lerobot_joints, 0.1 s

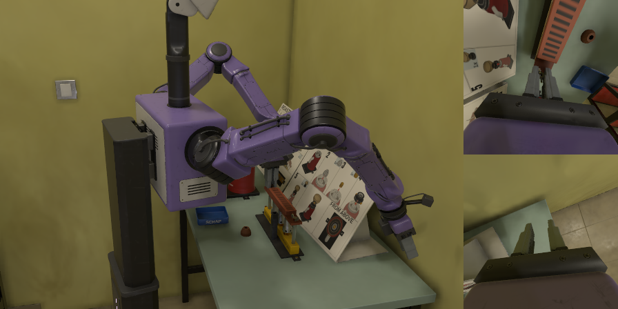R joints 144 48 4 105 77 36 58, 547 -434 132, 41 -16 -90, -37 -93 0, 30. L joints 125 22 47 118 95 62 -34, 402 74 136, 0 0 -100, -100 5 0, 12. Torso joints 839. Base. Camera -335 -1213 814, 39 85 -36, 91 -41 1
{"right_j1.pos": 143.5, "right_j2.pos": 47.7, "right_j3.pos": 3.7, "right_j4.pos": 105.5, "right_j5.pos": 77.4, "right_j6.pos": 36.1, "right_j7.pos": 58.3, "right_grip.pos": 32, "left_j1.pos": 125.4, "left_j2.pos": 21.6, "left_j3.pos": 46.8, "left_j4.pos": 117.6, "left_j5.pos": 94.7, "left_j6.pos": 61.6, "left_j7.pos": -33.6, "left_grip.pos": 13, "t1.pos": 839.3, "forward.pos": 0.0, "left.pos": 0.0, "turn_left.pos": 0.0}

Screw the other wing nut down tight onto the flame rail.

{"right_j1.pos": 143.6, "right_j2.pos": 47.6, "right_j3.pos": 3.7, "right_j4.pos": 105.6, "right_j5.pos": 77.3, "right_j6.pos": 36.1, "right_j7.pos": 58.4, "right_grip.pos": 32, "left_j1.pos": 124.6, "left_j2.pos": 22.6, "left_j3.pos": 47.7, "left_j4.pos": 117.7, "left_j5.pos": 93.4, "left_j6.pos": 62.8, "left_j7.pos": -68.7, "left_grip.pos": 0, "t1.pos": 839.4, "forward.pos": 0.2, "left.pos": 0.0, "turn_left.pos": 0.0}
